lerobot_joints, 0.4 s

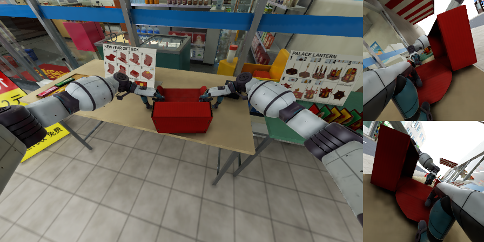R joints 89 39 -60 67 123 -69 -79, 830 -162 825, 2 38 -92, 2 92 38, 28, tips 24 25 134, 24 92 135, 9 55 93. L joints 100 41 -82 66 141 -64 -87, 829 151 825, 0 -40 -91, 1 91 -40, 30, tips 24 -20 137, 25 -86 133, 9 -55 93. Torso joints 396. Base. Head 0 48. Camera 228 0 1344, 67 0 -74, 0 -100 0
{"right_j1.pos": 89.3, "right_j2.pos": 39.0, "right_j3.pos": -60.0, "right_j4.pos": 67.0, "right_j5.pos": 122.5, "right_j6.pos": -69.3, "right_j7.pos": -79.3, "right_grip.pos": 24, "right_thumb_x.pos": 23.8, "right_thumb_y.pos": 24.6, "right_thumb_z.pos": 134.0, "right_index_x.pos": 24.5, "right_index_y.pos": 92.1, "right_index_z.pos": 134.9, "right_middle_x.pos": 8.6, "right_middle_y.pos": 54.5, "right_middle_z.pos": 93.0, "left_j1.pos": 100.2, "left_j2.pos": 40.7, "left_j3.pos": -81.5, "left_j4.pos": 65.5, "left_j5.pos": 140.6, "left_j6.pos": -63.6, "left_j7.pos": -87.5, "left_grip.pos": 25, "left_thumb_x.pos": 23.9, "left_thumb_y.pos": -20.1, "left_thumb_z.pos": 136.9, "left_index_x.pos": 25.5, "left_index_y.pos": -86.2, "left_index_z.pos": 133.1, "left_middle_x.pos": 8.7, "left_middle_y.pos": -54.6, "left_middle_z.pos": 92.6, "t1.pos": 395.7, "forward.pos": 0.0, "left.pos": 0.0, "turn_left.pos": 0.0, "pan.pos": 0.0, "tilt.pos": 47.9}

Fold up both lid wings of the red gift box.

{"right_j1.pos": 90.4, "right_j2.pos": 40.1, "right_j3.pos": -61.1, "right_j4.pos": 67.7, "right_j5.pos": 122.9, "right_j6.pos": -69.5, "right_j7.pos": -78.6, "right_grip.pos": 24, "right_thumb_x.pos": 24.6, "right_thumb_y.pos": 30.3, "right_thumb_z.pos": 127.2, "right_index_x.pos": 22.8, "right_index_y.pos": 104.5, "right_index_z.pos": 138.4, "right_middle_x.pos": 8.6, "right_middle_y.pos": 54.5, "right_middle_z.pos": 93.1, "left_j1.pos": 100.9, "left_j2.pos": 41.4, "left_j3.pos": -81.4, "left_j4.pos": 66.0, "left_j5.pos": 139.9, "left_j6.pos": -64.4, "left_j7.pos": -86.5, "left_grip.pos": 25, "left_thumb_x.pos": 23.9, "left_thumb_y.pos": -23.3, "left_thumb_z.pos": 132.9, "left_index_x.pos": 24.2, "left_index_y.pos": -93.5, "left_index_z.pos": 135.0, "left_middle_x.pos": 8.7, "left_middle_y.pos": -54.7, "left_middle_z.pos": 92.7, "t1.pos": 397.1, "forward.pos": 0.0, "left.pos": 0.0, "turn_left.pos": 0.0, "pan.pos": 0.0, "tilt.pos": 47.9}
